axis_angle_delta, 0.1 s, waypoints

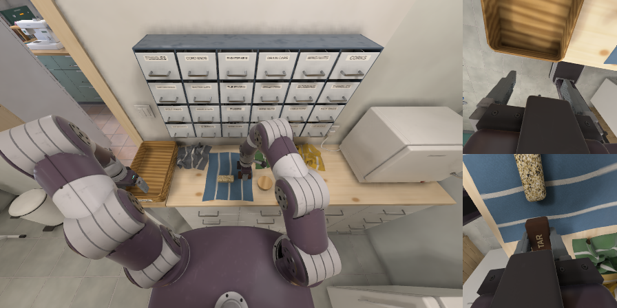R 467 -75 73, -1 -1 -100, 100 -3 -1, 40. L 323 433 195, 0 0 -100, 0 -100 0, 94. Base. Head 0 52. Camera 18 2 831, 62 0 -78, 0 -100 0

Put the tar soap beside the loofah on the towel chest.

right position: 0.2 3.5 -5.2; rotation: 0.27 -0.19 0.94 1.5; gripper: 3.7
left position: 0.0 0.0 0.0
base: 0.0 0.0 0.0
head: 0.1 0.0
